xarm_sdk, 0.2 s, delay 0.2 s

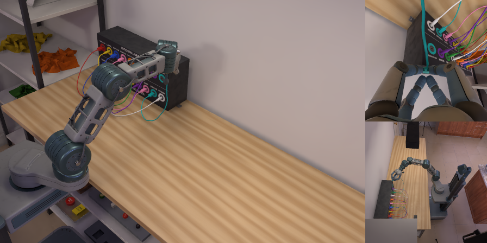R 720 -43 262, 59 50 -63, -11 83 55, 14, tips 0 -22 157, 21 0 156, 0 11 152, -12 0 152. Base. Camera -324 -940 1026, 63 48 -62, 64 -77 5
arm.set_servo_cartesian([720.1, -43.3, 262.3, 139.1, 32.9, 162.5])
arm.set_gripper_position(76)
arm.move_thumb(0.0, -22.0, 156.7)
arm.move_index(21.2, 0.0, 156.4)
arm.move_middle(0.0, 11.4, 152.3)
arm.move_ring(-11.7, 0.0, 152.4)
base.move(0.0, 0.0, 0.0)

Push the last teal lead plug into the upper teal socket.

arm.set_servo_cartesian([661.4, -41.2, 252.2, 139.4, 32.9, 148.3])
arm.set_gripper_position(0)
arm.move_thumb(0.0, -9.7, 151.0)
arm.move_index(2.8, -2.0, 147.0)
arm.move_middle(0.0, 3.9, 147.8)
arm.move_ring(-4.2, 0.0, 147.9)
base.move(0.1, 0.0, 0.0)
